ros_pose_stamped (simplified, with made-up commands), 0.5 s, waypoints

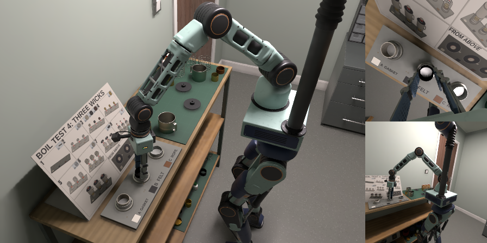R 404 414 61, 4 6 -100, 74 -68 -1, 44. Base. Camera -32 1083 1004, 28 -69 -67, -93 -38 0
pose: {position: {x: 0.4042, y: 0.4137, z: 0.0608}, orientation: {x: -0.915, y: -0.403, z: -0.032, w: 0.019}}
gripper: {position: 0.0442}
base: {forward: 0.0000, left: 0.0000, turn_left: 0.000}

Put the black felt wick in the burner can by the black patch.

pose: {position: {x: 0.4042, y: 0.4137, z: 0.0568}, orientation: {x: -0.915, y: -0.403, z: -0.032, w: 0.019}}
gripper: {position: 0.0564}
